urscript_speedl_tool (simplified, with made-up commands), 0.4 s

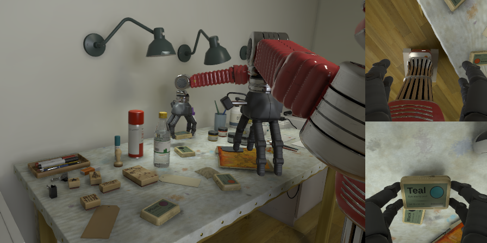R 8 339 1206, 0 100 0, 82 0 57, 86, tips 18 -52 147, 18 50 146, -18 50 146, -18 -51 146. L 175 210 582, 0 100 0, -15 0 99, 126, tips 18 74 147, 18 -74 147, -18 -74 147, -18 74 147. Camera 401, 1 23 97, 100 -5 0

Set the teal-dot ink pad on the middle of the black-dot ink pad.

right: speedl(in_tool([-0.031, -0.013, 0.004, 0.00, 0.00, 0.67]), a=5)
right: rq_move(112)
right: set_thumb([0.000, 0.000, 0.000])
right: set_index([0.000, 0.000, 0.000])
right: set_middle([0.000, 0.000, 0.000])
right: set_ring([0.000, 0.000, 0.000])
left: speedl(in_tool([0.000, 0.000, 0.000, 0.00, 0.00, 0.00]), a=5)
left: rq_move(0)
left: set_thumb([0.000, 0.000, 0.000])
left: set_index([0.000, 0.000, 0.000])
left: set_middle([0.000, 0.000, 0.000])
left: set_ring([0.000, 0.000, 0.000])
